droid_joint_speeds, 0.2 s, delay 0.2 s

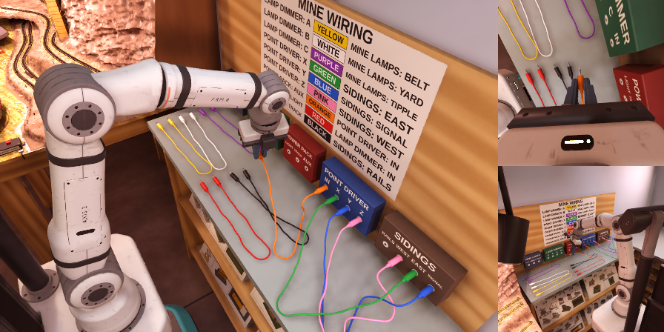R joints -2 9 104 16 64 -81, 530 69 95, 6 25 -97, 97 -25 0, 11. Torso joints 311. Camera 150 -527 727, 36 62 -69, 86 -52 -2

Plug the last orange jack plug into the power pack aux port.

[0.11, -0.12, 0.15, -0.14, -0.26, 1.03, 1.00, 0.000]
